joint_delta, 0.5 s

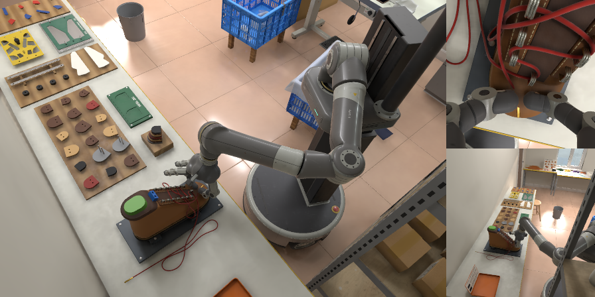R joints -74 103 -93 102 -34 -105 -125, 627 235 77, 21 10 -97, 65 -76 6, 5, tips 0 -15 157, 30 124 157, 0 13 160, -30 124 157. Torso joints 866. Base. Camera 701 771 1128, -16 -55 -82, -98 21 5

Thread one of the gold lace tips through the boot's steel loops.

R501501501498500501500495t500505501i500500500m500493500r500499500
